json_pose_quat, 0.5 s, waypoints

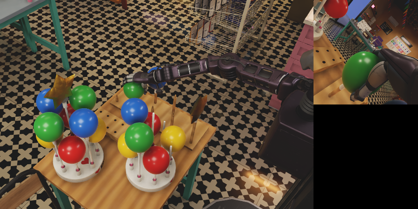R 741 -64 178, 37 7 -93, 85 37 37, 81, tips 12 -14 101, 18 96 99, 3 96 101, -11 94 100, -24 92 83. Base. Camera 110 759 1204, 35 -58 -74, -83 -56 4
{"arm": {"position": [0.741, -0.064, 0.178], "rotation": [0.139, 0.546, 0.815, 0.134], "gripper": 0.081, "thumb": [0.012, -0.014, 0.101], "index": [0.018, 0.096, 0.099], "middle": [0.003, 0.096, 0.101], "ring": [-0.011, 0.094, 0.100], "little": [-0.024, 0.092, 0.083]}, "base": [0.000, 0.000, 0.000]}

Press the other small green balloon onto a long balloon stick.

{"arm": {"position": [0.741, -0.064, 0.188], "gripper": 0.078, "thumb": [0.013, -0.007, 0.103], "index": [0.017, 0.087, 0.103], "middle": [0.003, 0.088, 0.104], "ring": [-0.011, 0.089, 0.102], "little": [-0.024, 0.089, 0.085]}}
